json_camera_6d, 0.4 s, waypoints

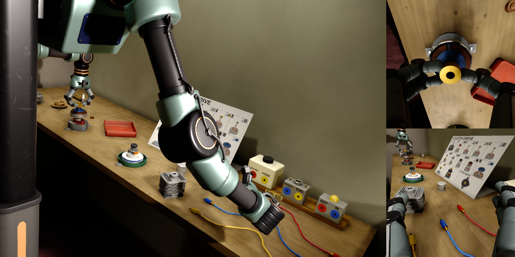R 100 146 1032, -34 -30 89, 94 -10 33, 126, tips 0 -75 146, 12 74 147, -12 74 147. L -520 -100 1511, -18 93 33, 74 -10 67, 20, tips 0 20 129, 12 -18 130, -12 -17 130. Base. Camera 599, 17 -93 -33
{"right": {"position": [0.100, 0.146, 1.032], "rotation": [0.010, -0.947, -0.320, 0.939, -0.101, 0.328], "gripper": 0.126, "thumb": [0.000, -0.075, 0.146], "index": [0.012, 0.074, 0.147], "middle": [-0.012, 0.074, 0.147]}, "left": {"position": [-0.520, -0.100, 1.511], "rotation": [-0.653, -0.363, 0.665, 0.737, -0.101, 0.669], "gripper": 0.020, "thumb": [0.000, 0.020, 0.129], "index": [0.012, -0.018, 0.130], "middle": [-0.012, -0.017, 0.130]}, "base": [0.000, 0.000, 0.000]}

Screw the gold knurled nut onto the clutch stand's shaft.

{"right": {"position": [0.101, 0.147, 1.032], "rotation": [0.009, -0.947, -0.321, 0.939, -0.101, 0.327], "gripper": 0.126, "thumb": [0.000, -0.075, 0.146], "index": [0.012, 0.074, 0.147], "middle": [-0.012, 0.074, 0.147]}, "left": {"position": [-0.519, -0.099, 1.512], "rotation": [-0.582, -0.372, 0.723, 0.794, -0.068, 0.605], "gripper": 0.006, "thumb": [0.000, 0.009, 0.124], "index": [0.012, -0.007, 0.124], "middle": [-0.012, -0.006, 0.124]}, "base": [0.000, 0.000, 0.000]}
